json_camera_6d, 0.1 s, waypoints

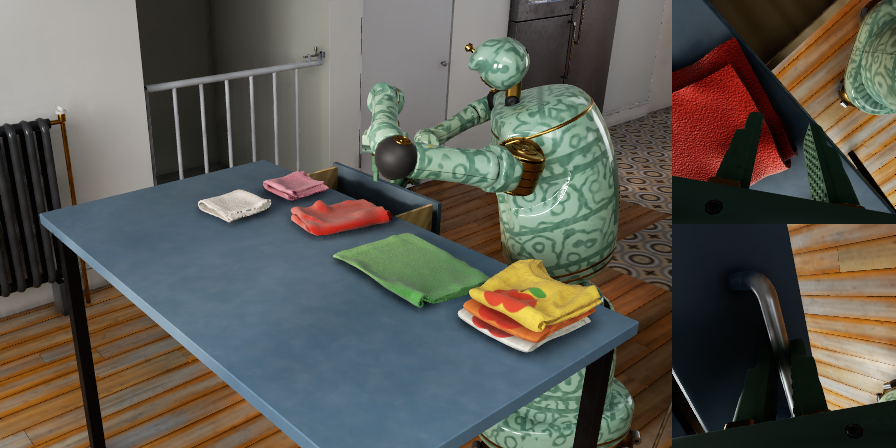R 179 -90 2345, -54 83 -14, 54 47 70, 12. L 127 -123 1923, 2 87 49, 97 10 -22, 34. Base. Camera 1553, 0 -92 -40
{"right": {"position": [0.179, -0.090, 2.345], "rotation": [-0.650, -0.300, 0.698, 0.537, 0.469, 0.701], "gripper": 0.012}, "left": {"position": [0.127, -0.123, 1.923], "rotation": [0.247, -0.481, 0.841, 0.969, 0.105, -0.224], "gripper": 0.034}, "base": [0.000, 0.000, 0.000]}

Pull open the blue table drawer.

{"right": {"position": [0.190, -0.094, 2.356], "rotation": [-0.643, -0.304, 0.703, 0.543, 0.467, 0.698], "gripper": 0.008}, "left": {"position": [0.127, -0.123, 1.924], "rotation": [0.247, -0.480, 0.842, 0.969, 0.101, -0.227], "gripper": 0.034}, "base": [0.000, 0.000, 0.000]}
